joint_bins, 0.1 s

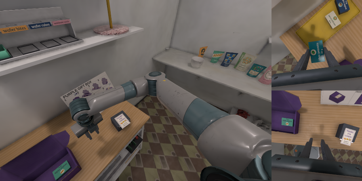R joints 76 4 -94 107 68 -88 74, 471 121 230, 12 7 -99, 50 -87 0, 34. L joints 51 101 -101 124 51 -54 135, 235 619 129, -2 21 -98, 100 7 0, 55. Torso joints 907. Base. Camera 135 -21 818, 70 -22 -67, -30 -96 0

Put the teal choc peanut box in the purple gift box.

128 128 128 128 128 128 128 67 125 125 131 132 122 128 109 105 128 128 128 128
